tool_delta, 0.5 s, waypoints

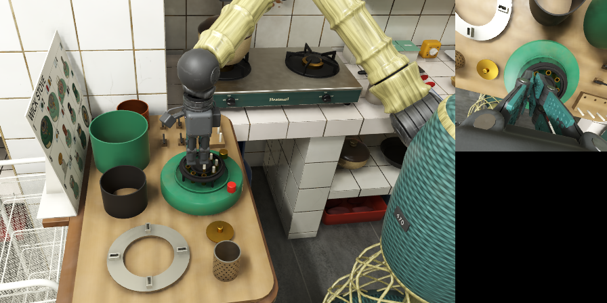R -33 650 776, 0 100 1, -16 -1 99, 5. Camera 800, 4 63 78, 100 -6 0

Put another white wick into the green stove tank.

R500500505501500500495
